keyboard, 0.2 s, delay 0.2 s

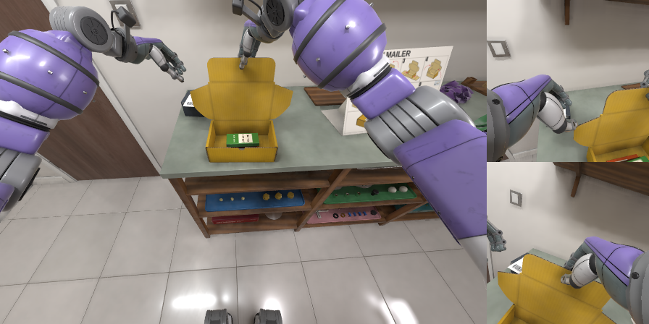R -3 177 534, -33 91 25, -3 -27 96, 1, tips 15 37 125, 21 53 126, 4 52 125, -12 51 122. L -194 206 530, 56 80 20, 12 16 -98, 32, tips 15 -23 124, 21 -70 125, 4 -71 125, -13 -71 122. Base. Head 0 50. Camera 1316, 0 77 64, 100 0 0

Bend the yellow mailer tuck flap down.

R> i1 x1 thumb 1 5 -4 index 0 -4 -3 middle 0 -3 -2 ring 1 -6 -3 L> x1
